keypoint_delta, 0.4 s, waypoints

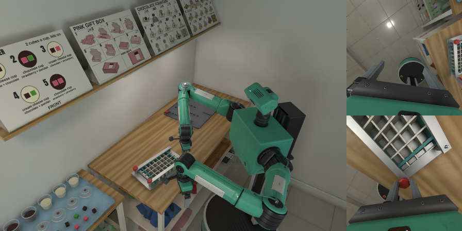R 100 1243 1262, 1 100 0, -24 0 97, 30. L 67 1010 760, 0 100 0, -25 0 97, 110. Base. Camera 1329, 1 59 81, 100 -2 0

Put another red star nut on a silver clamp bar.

R500509500493499529508499471 L500500500 B500500500
